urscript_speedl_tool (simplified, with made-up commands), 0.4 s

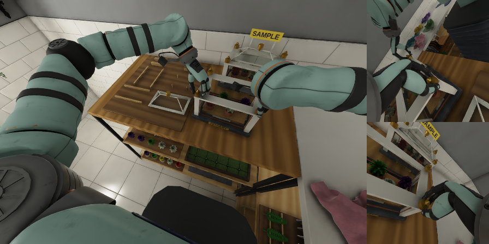R 233 345 261, 1 100 0, 76 -1 65, 16, tips 5 26 103, 21 55 105, 3 54 104. L 36 344 363, 1 100 0, -76 1 65, 16, tips 20 -24 104, 20 -57 106, 3 -50 104. Base. Head 20 47. Camera 494, -5 83 55, 100 6 0

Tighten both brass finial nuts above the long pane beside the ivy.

right: speedl(in_tool([-0.001, -0.001, -0.001, 0.00, 0.00, 0.00]), a=5)
right: rq_move(177)
right: set_thumb([0.000, -0.011, 0.000])
right: set_index([0.001, 0.011, -0.002])
right: set_middle([0.000, 0.007, 0.000])
left: speedl(in_tool([0.001, 0.000, -0.003, 0.00, 0.00, 0.00]), a=5)
left: rq_move(158)
left: set_thumb([-0.011, 0.015, 0.001])
left: set_index([0.000, -0.013, 0.000])
left: set_middle([0.001, -0.025, 0.004])
set_base([0.000, 0.000, 0.000])
set_head([0.00, 0.00])
